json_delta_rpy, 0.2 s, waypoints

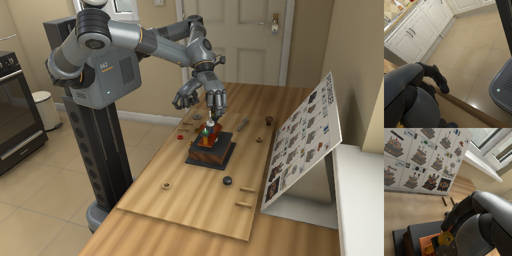R 596 -22 153, 2 -14 -99, 80 -60 11, 22, tips 16 27 124, 25 66 124, 6 67 125, -14 42 56. L 379 120 51, 0 1 -100, 33 94 1, 30, tips 17 -15 108, 27 -78 109, 6 -44 74, -13 -40 66. Base. Camera 1003 -778 610, -48 71 -52, 85 53 -7

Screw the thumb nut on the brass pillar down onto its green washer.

{"right": {"position": {"x": -1.7, "y": -2.1, "z": -1.3}, "rotation": {"roll": 0.7, "pitch": 4.5, "yaw": 28.0}, "grip": 0.27, "thumb": {"thumb_x": -0.1, "thumb_y": -0.9, "thumb_z": -0.1}, "index": {"index_x": 0.0, "index_y": 2.2, "index_z": 0.1}, "middle": {"middle_x": 0.0, "middle_y": 1.2, "middle_z": -0.1}, "ring": {"ring_x": 0.1, "ring_y": -0.1, "ring_z": 0.2}}, "left": {"position": {"x": 0.1, "y": -0.8, "z": 0.1}, "rotation": {"roll": 0.1, "pitch": 0.0, "yaw": 0.0}, "thumb": {"thumb_x": 0.0, "thumb_y": 0.5, "thumb_z": 0.5}, "index": {"index_x": -0.3, "index_y": -0.1, "index_z": -0.1}, "middle": {"middle_x": 0.0, "middle_y": 0.0, "middle_z": 0.1}, "ring": {"ring_x": -0.2, "ring_y": 0.1, "ring_z": -0.2}}, "base": {"forward": -0.1, "left": 0.0, "turn_left": 0.0}}
